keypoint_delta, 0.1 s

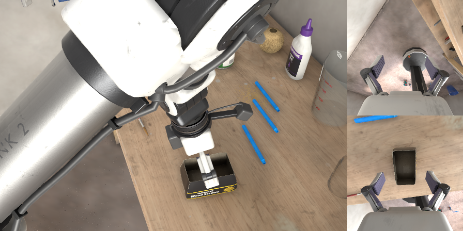R 56 580 413, 24 97 6, 20 1 -98, 96. L -447 488 889, 0 100 0, 91 0 -42, 96. Camera 655, -1 73 68, 100 1 0

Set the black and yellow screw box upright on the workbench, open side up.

R500460501490504496488503496 L500500500500500500500500500
